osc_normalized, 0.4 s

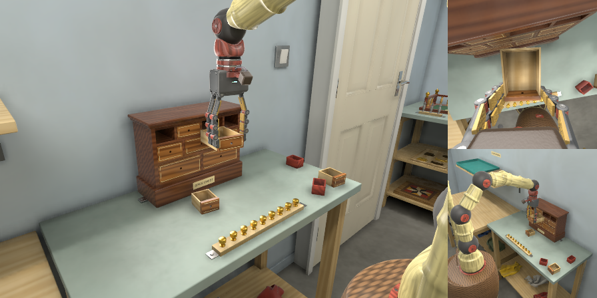R 554 165 212, -1 1 -100, 13 -99 -1, 78. Base. Camera -142 471 462, 86 -36 -35, -39 -92 0

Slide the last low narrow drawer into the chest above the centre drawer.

[0.137, -0.139, 0.070, 0.013, -0.003, 0.191, -0.02, 0.000, 0.000, 0.000]
